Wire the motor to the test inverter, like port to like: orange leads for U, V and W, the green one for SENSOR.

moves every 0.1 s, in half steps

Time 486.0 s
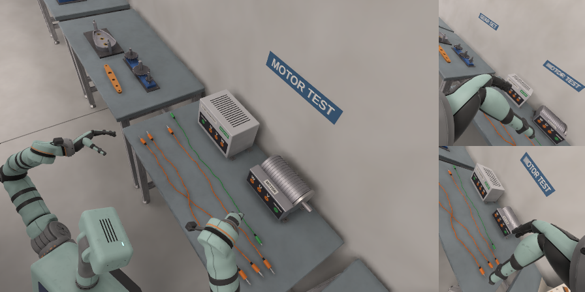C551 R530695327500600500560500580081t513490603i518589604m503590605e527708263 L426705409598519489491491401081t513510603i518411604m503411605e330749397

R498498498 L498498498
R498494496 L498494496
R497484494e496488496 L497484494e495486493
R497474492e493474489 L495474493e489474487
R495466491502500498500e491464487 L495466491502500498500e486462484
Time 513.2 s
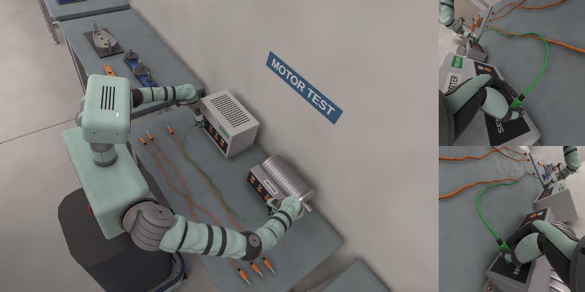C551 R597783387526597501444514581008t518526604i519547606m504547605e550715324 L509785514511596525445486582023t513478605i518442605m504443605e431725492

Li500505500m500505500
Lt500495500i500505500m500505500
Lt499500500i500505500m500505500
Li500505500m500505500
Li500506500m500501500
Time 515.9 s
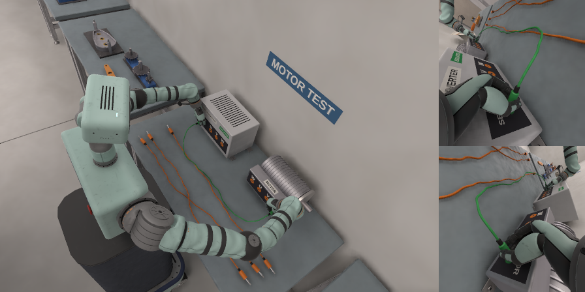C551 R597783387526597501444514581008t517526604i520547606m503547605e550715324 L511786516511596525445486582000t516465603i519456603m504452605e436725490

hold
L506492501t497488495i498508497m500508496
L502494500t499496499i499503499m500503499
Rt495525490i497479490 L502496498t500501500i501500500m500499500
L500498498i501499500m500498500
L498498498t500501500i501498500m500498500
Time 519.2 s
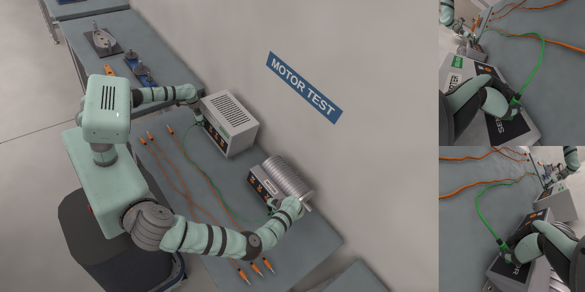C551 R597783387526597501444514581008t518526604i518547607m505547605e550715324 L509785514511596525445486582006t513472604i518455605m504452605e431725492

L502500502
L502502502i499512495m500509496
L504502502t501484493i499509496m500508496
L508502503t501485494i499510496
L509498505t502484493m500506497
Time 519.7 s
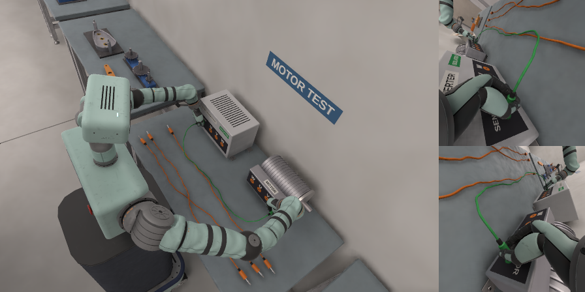C551 R597783387526597501444514581008t518526604i518547606m505547605e550715324 L509786514511596524445486582000t513465602i518459603m504457603e432726491

L511496505m500504498
L511496505i496510496m501505499
L513496506t501485493
L513494506i494511495
L511494505t501484493i494512494
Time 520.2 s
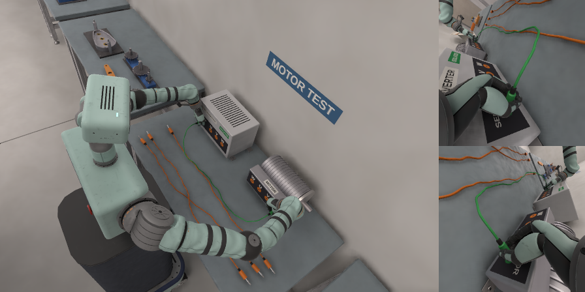C551 R597783387526597501444514581008t518526604i518547606m505547605e550715324 L511787516511596524445486582000t515463601i522460604m504460604e435725490

L512492503
L510492501i496514493
Li498516492
L508492501500500500500
hold
Lt502487495i499512495m499503499
L504494498t501496498i500504498m500501499
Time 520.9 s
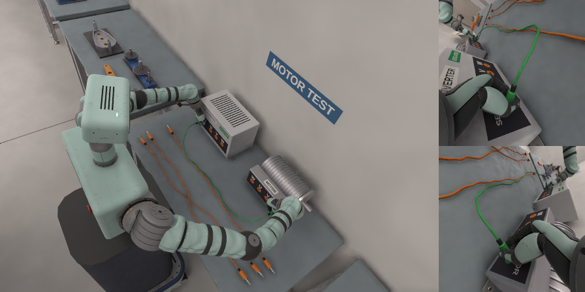C551 R597783387526597501444514581008t518526604i518547606m505547605e550715324 L511787516512596525445486582000t513463602i517458605m504460604e436725490

L502496498t500501500i501500500m500499500
L502498498t500501500i500499500
L500498498t500502500i500498500m500498500
L498496498t500502500m500497500
L498494496498500502500t500506500i500493499m501492500
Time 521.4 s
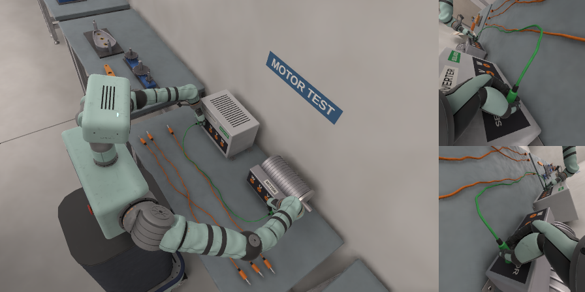C551 R597783387526597501444514581008t518526604i518547606m505547605e550715324 L511787516512596525445486582000t513466602i518455605m504457604e435725490

L497490494498500504500t500514502i500488500m500485501
L493488493498498504500t499516502
L493488493498498504500t499510502m499492501
L495488491497500506500t500502500i500497500
L497490494t500498500
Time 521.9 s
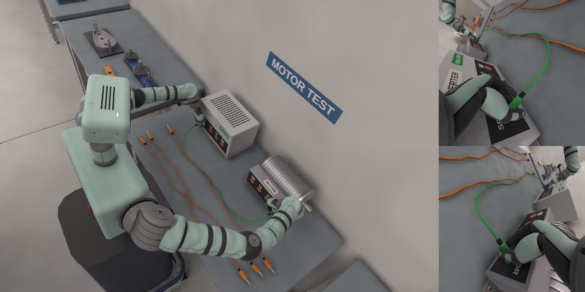C551 R597783387526597501444514581008t518526604i518547607m505547605e550715324 L509785514509597523444486582025t513481604i518443605m504443605e433724491

L496492496498500502500t500498500
hold
L500496498
hold
hold
Rt497524491i498481491m499492496 L500500498t500497500i500502500m500503500
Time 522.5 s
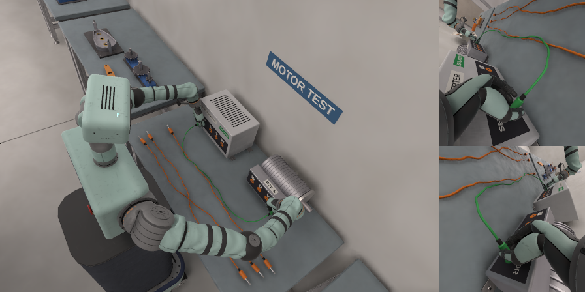C551 R597783387526597501443514581008t518526604i518547607m504547605e550715324 L509784513507597522444486582024t513479604i518442605m504443605e433724492

L500502498t500495500i500504500m500505500
Li500504500m500505500
Lt500496500i500504500m500505500
Lt500496500i500504500m500505500
Lt500496500i500504500m500505500
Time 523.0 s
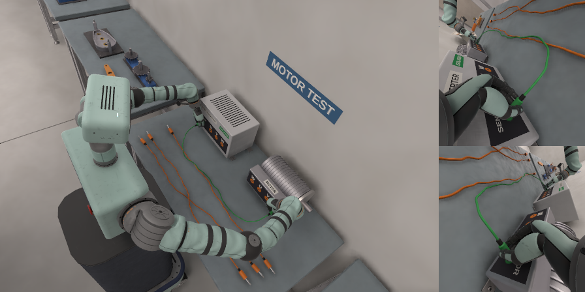C551 R597783387526597501443514581008t518526605i518547606m503546605e550715324 L509784513507597522444486582013t513474605i518448605m504449606e433724492

Lt500501500i500505500m500500499
Lt500496499i500502500m500502499
Lt501487496i499506498m500505498
Lt502479492i499510495m500507497
Lt502477491i499512495m500508497
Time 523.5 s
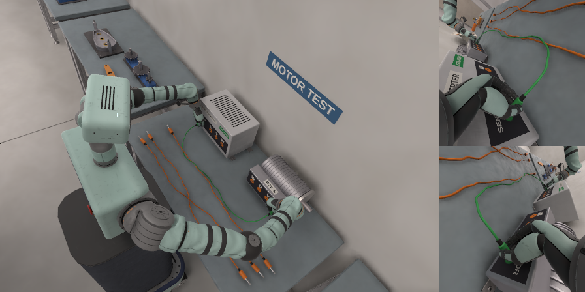C551 R597783387526597501443514581008t518526605i518547606m503546605e550715324 L509784513507597522444486582009t513472604i517450605m504450605e433724492

Rt496524490 Li500513495
Lt502479492m500509496
hold
Lt502478491i498513494
L502496500t502477490i498514494
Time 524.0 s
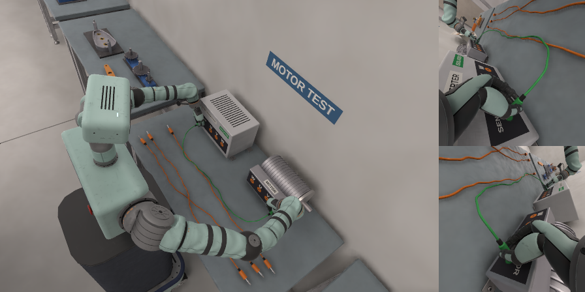C551 R597783387526597501443514581008t517526605i518547606m503547605e550715324 L508784513507597522444486582009t513472604i518450605m503450605e433724492

L502494500
L504494502m501509496
L508494505
L509494507
hold
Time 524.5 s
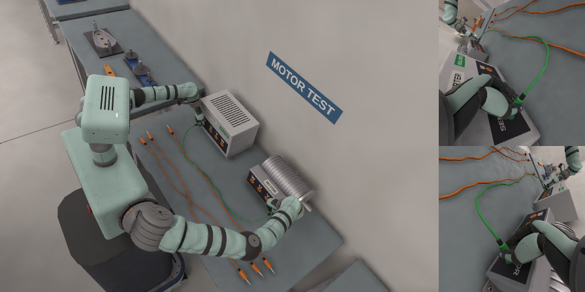C551 R597783387526597501443514581008t517526605i518547606m503547605e550715324 L509783514507597521445486582009t514471604i518450605m504450606e434724491

hold
L506498505
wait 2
L507498507t501474488i499517492m500511494
L507496507t501473487i499518492
L509496507
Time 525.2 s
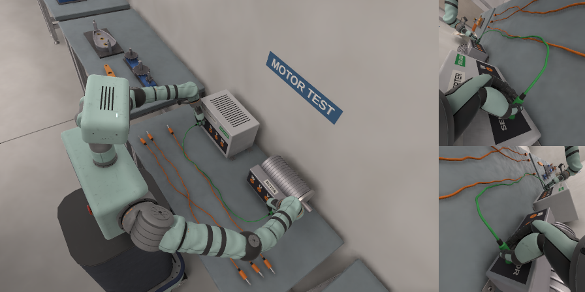C551 R597783387526597501443514581008t517526605i518547606m503547605e550715324 L509783514507597521445486582008t514471604i519450605m503450605e434724491

L511498509m501511495
L509498509
L509498509
hold
L509500507
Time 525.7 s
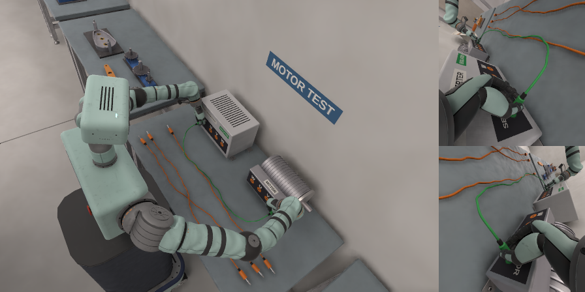C551 R597783387526597501443514581008t517526605i517547606m503547605e550715324 L510783514507597521445486582008t516471604i521450605m504451605e436723491

Lt498473487
hold
hold
hold
L508500505
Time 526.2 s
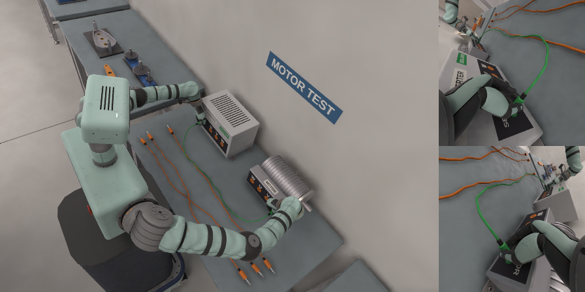C551 R597783387526597501443514581008t517526605i517547606m503547605e550715324 L510783515507597521445486582008t515471604i521450605m503451605e436723491

L509500507
L511500507t498473487
hold
L511500507500500502500t501473486i496517492
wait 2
R506500503 L508500505
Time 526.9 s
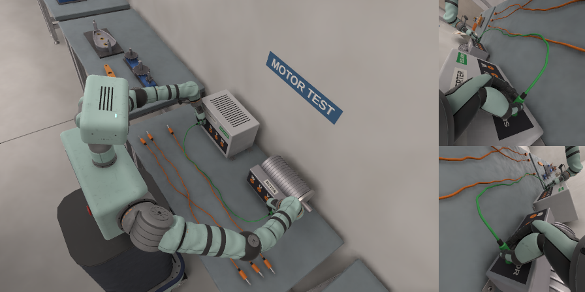C551 R597783387526596501444514581008t517526605i517547606m503547605e550715324 L511783515508597522444486582008t516471604i520450605m504450605e436723491

R502498500 L504500502
R498498498 L502500500
R496496498 L500500498
Rm501491495
Rt497521492i499483492m501492496 L500498500
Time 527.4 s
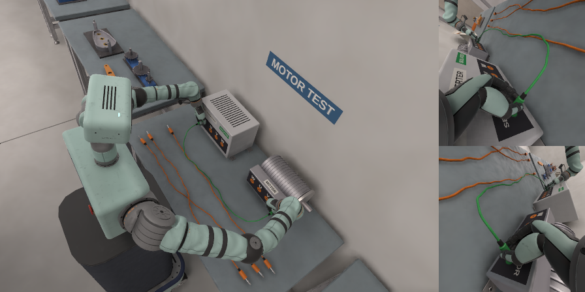C551 R596783387526596501444514581008t515526605i517547606m502547605e550715322 L511783515508597522444486582008t516471604i520450605m503451605e435723491

Rt497517494i499486494m501493497
Ri498486494
Rt498521492i497485493m501493496
Rt499514496i500489496m501495498 Lt500479491i497513495m500508497
Rt500505499i501496499m500498499 Lt500493498i499504499m500503499
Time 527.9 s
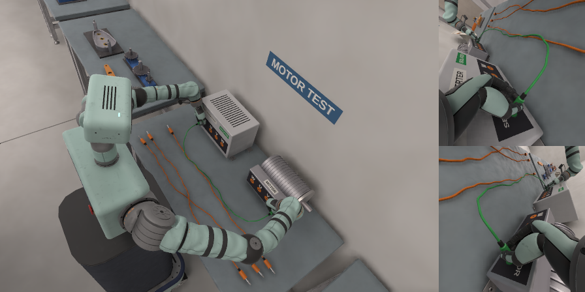C551 R596783386526596501444514581009t514526605i516547606m503547605e550715321 L511783515507597522445486582008t516471604i519450605m503451605e435723491

R502498500t501499500i501500500m500501500 L502498502t500501500i501500500m500499500
R502498500t500499500i501501500m500501500 Lt500501500i501499500
Rt500498500i500502500m500502500 L504498502t500501500i501498500m500498500
Rt500498500m500502500 Lt500502500i500498500m500498500
R500496500t499495500i500506499m500507500 L502496502t499505500i500494500m500494500
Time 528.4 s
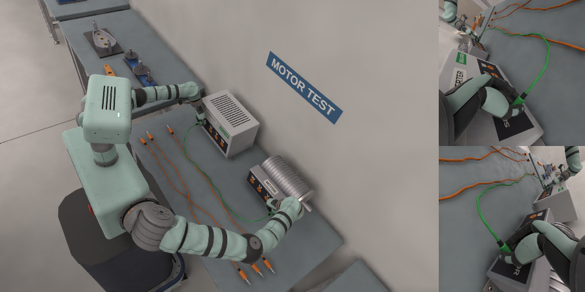C551 R596783387526596501444514582014t515523605i517550606m503549605e550715322 L511783515508597523444486582014t516474604i520447605m503448605e435724491

R498492500t499491500i500512499m500512500 L498492500498500502500t498512500i499489500m500489500
R494488497500504500500t498487500i500516499m500516500 L494486497498496502500t498515500i498485500m500485500
R489478491502510496500t498485500i500518500m501517500e504480468 L489478493500492502500t498516500i498484500m500484500
R481468486503514494500m501512500 L481470486502488500500i499490500
R476464477505518491500t499495500 L474464483504482496500i499495500e447482520
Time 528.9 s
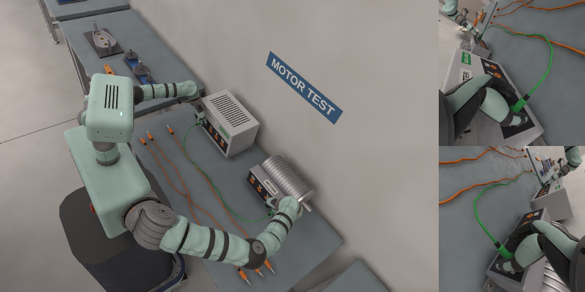C551 R596780386528596500448515584048t513508605i517569606m503568605e550711315 L510780515507597524440485579048t514491605i519430606m503431605e428722494

R477466471508522487500 L470466483507476493500t499502500e437482519
R482472466510522483500 L470470485507474489500
R486480464512522481500 L469478487507472489500
R488486462514524479500 L469484489507470489500
R490488461515524477500 L471488489510470487500
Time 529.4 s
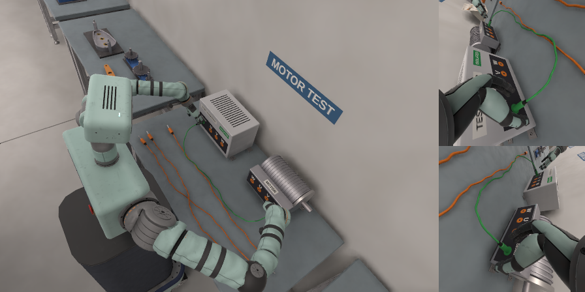C551 R591773377543590501470513594055t512505605i517573606m503572605e546703296 L502773511508594533422485560055t513494604i518427606m503427605e410718497

R488492460514524479500 L471492489510470487500
R488496462512526483500 L471494489509470489500
R488498464512528485500 L473498489507470491500
R492502465511530487500 L475502489507470491500
R494504465511532489500 L475504489507468491500
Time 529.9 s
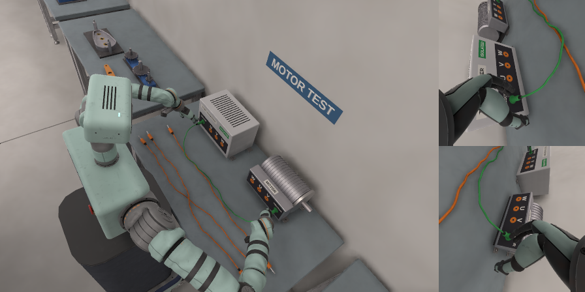C551 R589772366558582498499503600055t512505605i517573606m503572605e538705282 L494772508506590544405491531055t513494604i518427606m503427605e398718496

R494506465511534491500 L475504491507466491500
R492506463511536491500 L475506491507468493500
R492506463511536491500 L477506491509468493500
R494508465511534493500 L477508491509466493500
R494510465509534495500 L477510489507466493500
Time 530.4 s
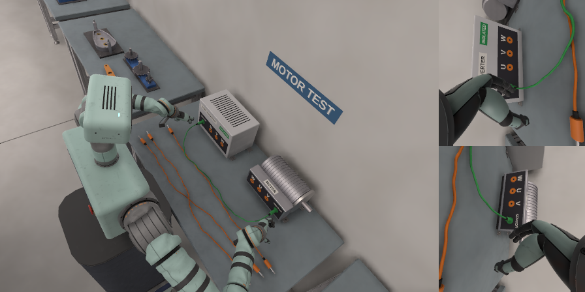C551 R587774356561579487531492595055t512505605i517573606m503572605e527718275 L487774506498586551400498499055t513494604i518427606m503427605e392727490

R494512467504536496500 L477512491507468493500
R496514467502536498500 L477514491509468495500
R493516469502536500500e479538506 L479518492508466497500
R493518469502536502500e483536508 L479520492506466497500
R495520469500536502500e483540512 L477518491506466497500
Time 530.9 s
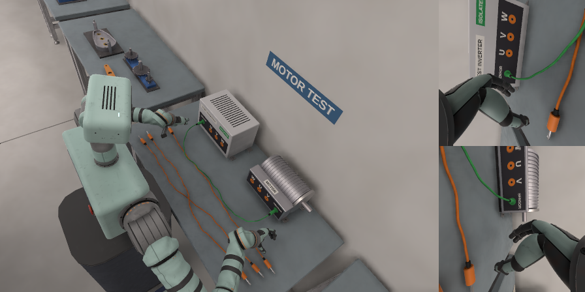C551 R586778347553579470561488578055t512505605i517573606m503572605e521728275 L481779504486583553405504468055t513494604i518427606m503427605e392740481

R495518471500536504500e482540516 L477518491508466497500
R495516475500532504500e484536516 L481516492506470497500
R494514477500528502500e486530515 L485514494506476499500
R496508483500520500500 L488510497504482500500
R497504492500512500500 L492506497502488500500
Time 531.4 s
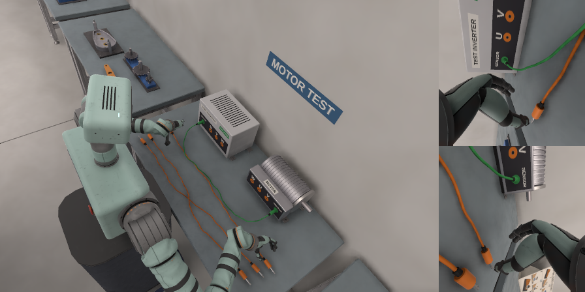C551 R585783340541581458580490559055t512505605i517573606m503572605e516737278 L476783503474581552417509445055t513494604i518427606m503427605e394750472

L494502497
R498498498
hold
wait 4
L496496500
hold
